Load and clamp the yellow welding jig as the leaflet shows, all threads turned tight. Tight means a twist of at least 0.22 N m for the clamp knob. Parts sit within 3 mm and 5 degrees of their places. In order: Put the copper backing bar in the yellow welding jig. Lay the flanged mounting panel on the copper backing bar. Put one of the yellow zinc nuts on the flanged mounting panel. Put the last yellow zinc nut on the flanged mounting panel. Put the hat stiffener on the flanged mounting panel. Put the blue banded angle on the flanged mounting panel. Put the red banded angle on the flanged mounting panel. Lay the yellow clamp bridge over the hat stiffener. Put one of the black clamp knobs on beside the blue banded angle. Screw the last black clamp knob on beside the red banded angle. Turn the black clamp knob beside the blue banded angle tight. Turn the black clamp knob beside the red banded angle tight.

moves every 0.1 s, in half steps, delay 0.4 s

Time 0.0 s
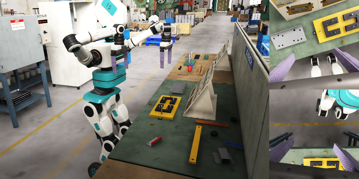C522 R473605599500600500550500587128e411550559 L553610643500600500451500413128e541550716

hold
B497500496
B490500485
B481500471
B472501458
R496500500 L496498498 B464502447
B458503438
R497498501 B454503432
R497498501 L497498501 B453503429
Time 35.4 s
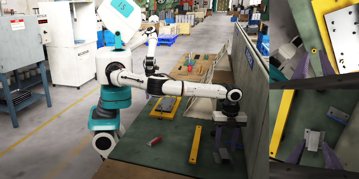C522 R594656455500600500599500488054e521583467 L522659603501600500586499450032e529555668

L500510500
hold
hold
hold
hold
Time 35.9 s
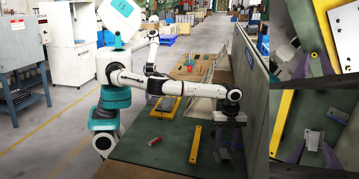C522 R595656455500600500599500488054e521583467 L522669603500600500586500450018e532560665

L500492500
L502480501
L510464503500504500500
L520452504500510500500
L545448508500520500500
L570452513502528501500e484492534
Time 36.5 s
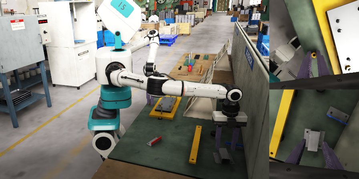C522 R595656455500600500599500488054e521583467 L522667603500600500586500450016e532559666

L582468517502532501500e491504525
L582486517500532500500e499516518
L561506513500526500500
L539518507501516498500
L519514503501508498500
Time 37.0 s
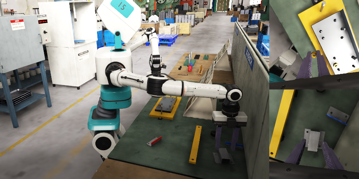C522 R595656455500600500599500488054e521584467 L536655606500600500574500433016e528557674

hold
hold
hold
L500502500
L500506500
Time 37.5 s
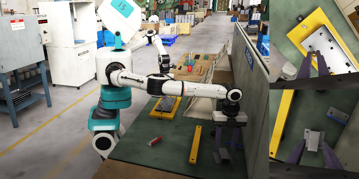C522 R595656455500600500599500488054e521583467 L546657608500600500564500423016e529561675

L500510500
L500510500
L500510500
L498512499
L498512499
L500510500
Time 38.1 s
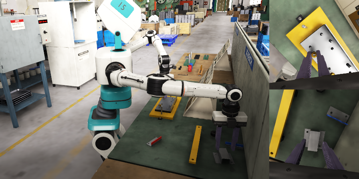C522 R595656455500600500599500488054e521584467 L546658608500600500564500423016e529562675

L500508500
hold
hold
R500520500 L500502500500502500510
R498540499
